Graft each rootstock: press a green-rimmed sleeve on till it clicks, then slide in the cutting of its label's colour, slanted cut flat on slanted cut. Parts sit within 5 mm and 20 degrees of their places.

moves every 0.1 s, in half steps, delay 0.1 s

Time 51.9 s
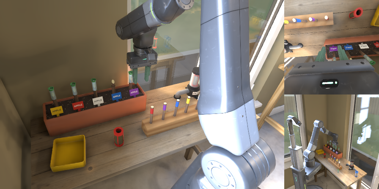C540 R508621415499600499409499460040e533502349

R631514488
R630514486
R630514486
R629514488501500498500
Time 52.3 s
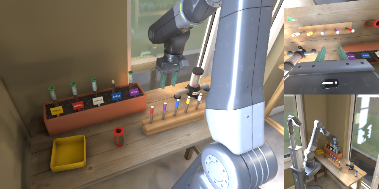C540 R536624412499600499409499460040e544500348

R629514488
R629520487
R627526489
R621544488
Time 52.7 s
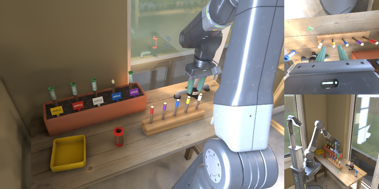C540 R564628410499600500409499460040e554499350

R613560490
R589578492
R561588495
R531578499501500498500
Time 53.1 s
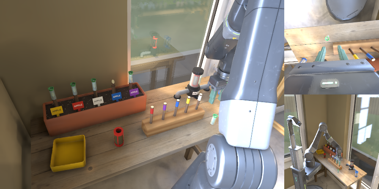C540 R588640407499600499409499460040e565505361

R512556499
R501528498
R500510498
hold
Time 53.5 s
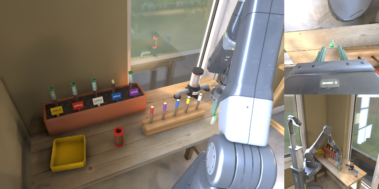C540 R592653407500600500409500460040e569512372

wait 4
R498498499
hold
hold
hold
R498514499
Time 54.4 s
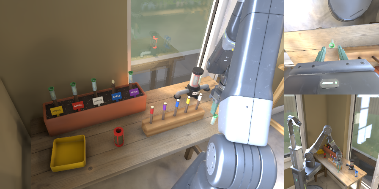C540 R592653407500600500409500460040e569512372

R497528497
R497536497
R498536499500500500492
R500530498
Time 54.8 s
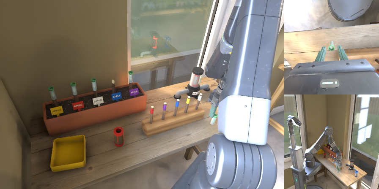C540 R591659407500600500409500460040e570515376

R500520498
R500510498
hold
hold
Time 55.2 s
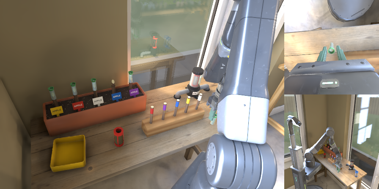C540 R591664407500600500409500460032e570519380

R500498498500500500479
hold
hold
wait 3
R500482498
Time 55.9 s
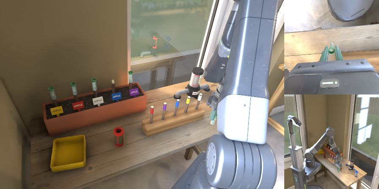C540 R591663407500600500409500460020e570519380

R498460499
R496432499
R492410500
R484392502
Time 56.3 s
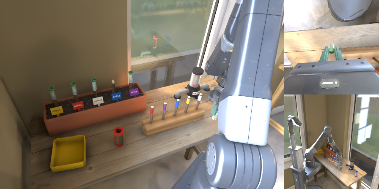C540 R591653407500600500409500460020e569513374

R470382503
R452386506
R435396510
R413416515
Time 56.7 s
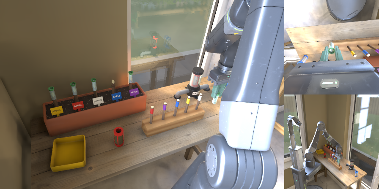C540 R583628408500600500408500460020e563501354

R396436520
R384460521
R378480522500500502500
R376490523
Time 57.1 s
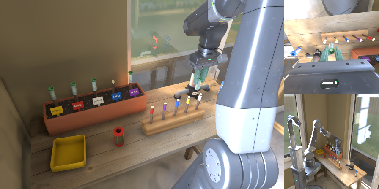C540 R560616413501600500409500460020e555497343

R376494523
R375496521
R373496521
R374496523
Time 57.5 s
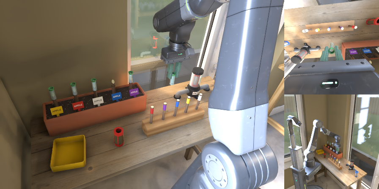C540 R534614418500600500408500460020e546498345

R374496523
R374496523
R376496523
R375494521
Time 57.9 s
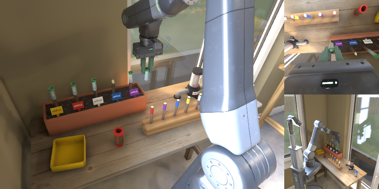C540 R506613423500600500409500460020e534502350

R377494520
R387498520
R403502518
R431508511
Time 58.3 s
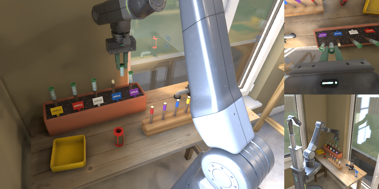C540 R481613428500600500408500460020e521509355

R458514506
R482510502
hold
hold
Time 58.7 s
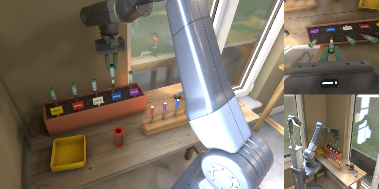C540 R473615429500600500408500460020e515514358

hold
hold
hold
R503498497
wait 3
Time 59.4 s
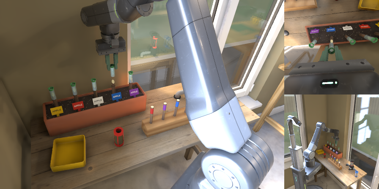C540 R473615429500600500409500460020e515513358

R501508498499500502500
R499518496497500503500
R500524498
R500524498
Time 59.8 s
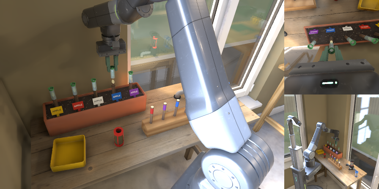C540 R473617429499600498409498460020e515514359

R501524498
R503524495
R503524495
R501522498
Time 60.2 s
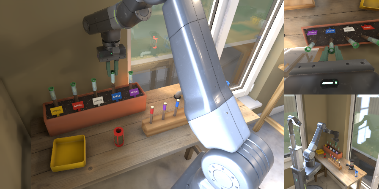C540 R473623429499600498409498460020e513516361

R501522498
R501520498
R501516498
R501516498
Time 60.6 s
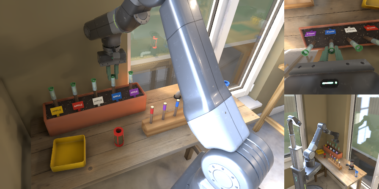C540 R473628428499600498409498460020e512517362

R501522498
R501526498
R501528498
R501528498
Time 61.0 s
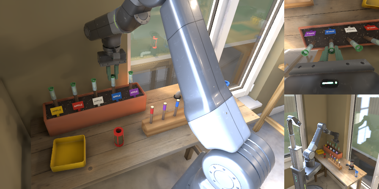C540 R473628428498600499409498460020e512518362

hold
hold
R501514498
R501504498
R502498500
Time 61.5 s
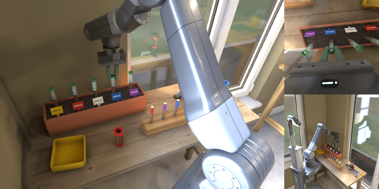C540 R473628428498600499409498460020e512518362

R502494500
R502492500
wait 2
R501498498
hold
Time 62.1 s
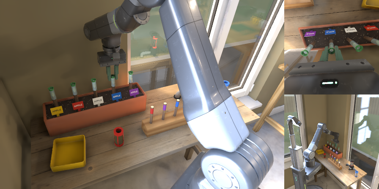C540 R473628428499600498409498460020e512518362

hold
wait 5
R501498498500500500516
hold
hold
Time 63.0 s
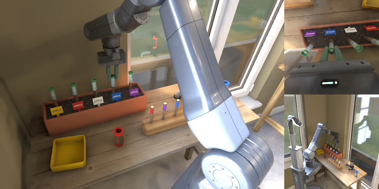C540 R473628428499600498409498460020e512517362

hold
hold
hold
R500496500500500500496
R502478500
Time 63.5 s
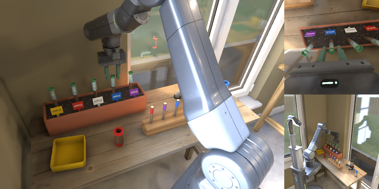C540 R473628428499600498409498460036e512517362

R510462498500498500500
R535456491500488500500
R566464485500476500500
R598480480500460500500
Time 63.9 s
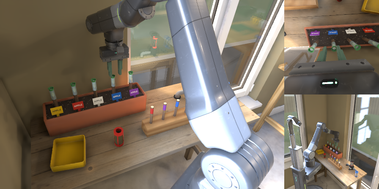C540 R478621427499600498411498454032e515514360

R615496475500446500500
R621504474502434500500
R621506474501428498500
R619508474501424498500
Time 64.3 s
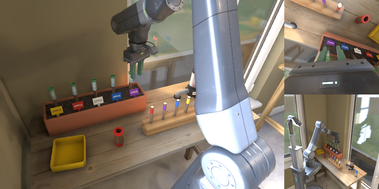C540 R502620423499600499438498421032e528506355

R619508474501422498500
R621506474501422498500
R621506474501424498500
R619508474501430498500
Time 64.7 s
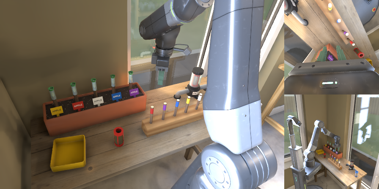C540 R529622417500600500491500400032e539501350

R615512475501436498500
R606522478501448498500
R586532483500464498500
R553534489500480498500
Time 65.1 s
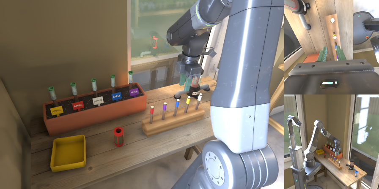C540 R552626412501600501533500406032e549499349

R523530494
R507518496
hold
hold
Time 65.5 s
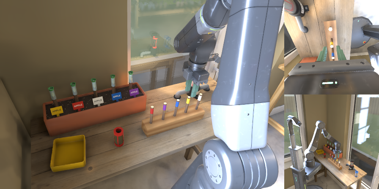C540 R558631412502600500539500408032e551501353

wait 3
R498498499
hold
hold
R500502498
R499512496
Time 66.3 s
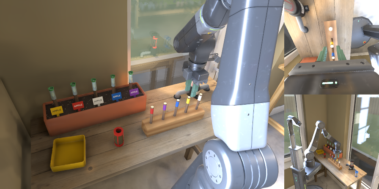C540 R557631412502600501539500408032e551501353

R499526494
R499540496
R499548496500500500492
R500542498
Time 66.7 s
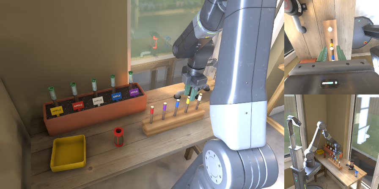C540 R557638411502600501539500408032e550503357

R500530498
R500516498
hold
hold
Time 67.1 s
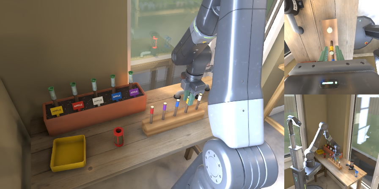C540 R557644411502600500539500408024e549506363

R500498498500500500486
hold
hold
hold
R500480498
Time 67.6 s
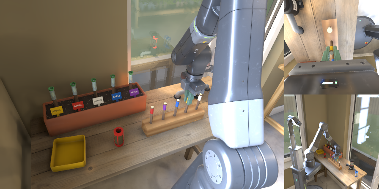C540 R557644411502600500539500408012e549506363

R500458498
R499426496
R499400496
R489380497500504500500
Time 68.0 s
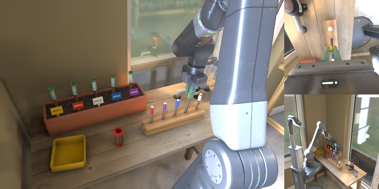C540 R557632411502600500539500408012e550502356

R474376496500510500500
R447384495500518500500
R422400495500526500500
R397424493500532500500
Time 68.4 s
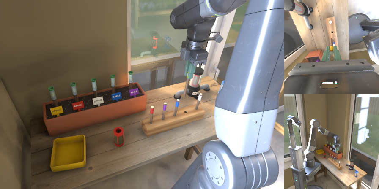C540 R549607411502600501529500404012e552495336

R381448493499536502500
R372470493499540502500
R368484492499542502500
R366490492500544502500
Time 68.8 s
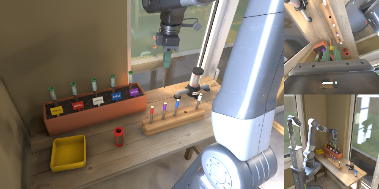C540 R524596409501600500502500400012e548494331

R366490492500546502500
R364492493500548502500
R364494491499550502500
R366494492499550502500
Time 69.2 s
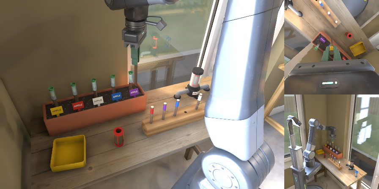C540 R495594408501600500468501405012e538496334

R366492492500548502500
R366492492500548502500
R366492492500546502500
R368492492500544502500
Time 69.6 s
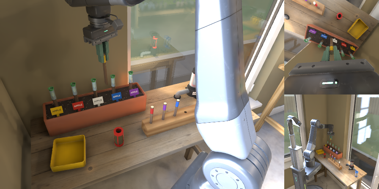C540 R466592406501600500436500423012e524501339

R368492492500542502500
R368490492500538502500
R370492491500534502500
R379494493500530502500
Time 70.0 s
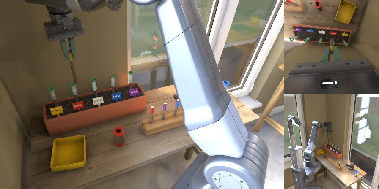C540 R437590405501600500416501446012e506511343

R393498494500524502500
R424506494500514502500
R456512497500508502500
R481508499
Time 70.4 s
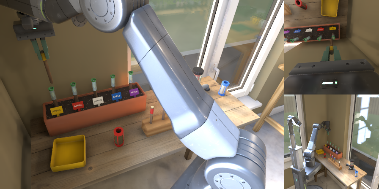C540 R416591403501600500409501459012e490524346

hold
hold
hold
hold
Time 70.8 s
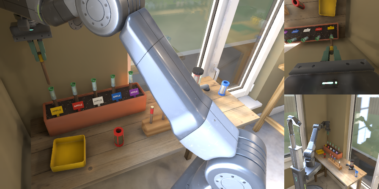C540 R414591403500600500408500460012e488527346

hold
R506498500
R507498502
hold
hold
